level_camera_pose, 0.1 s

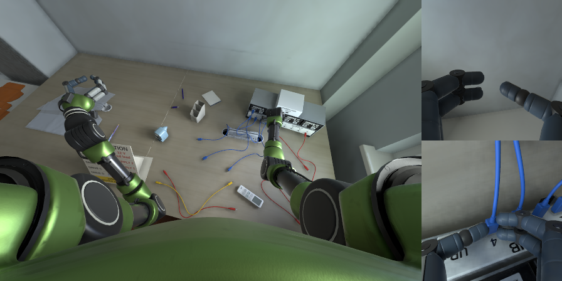R 397 834 587, -10 86 51, -92 -27 29, 8, tips 0 -12 127, 12 14 130, -12 13 131. L -437 344 442, 9 -13 99, -99 -11 8, 20, tips 0 19 129, 12 -18 130, -12 -18 130. Base. Head 0 62. Camera 1620, 0 88 47, 100 0 0
R599708397490586551408473529008t500500500i500500500m500500500 L391586361509487599401489508020t500500500i500500500m500500500 B500500500 E500500

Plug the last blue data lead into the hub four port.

R599708396490586551408473529000t500506497i500494498m500494497 L391586360509487599401489508023t500503500i500497500m500497500
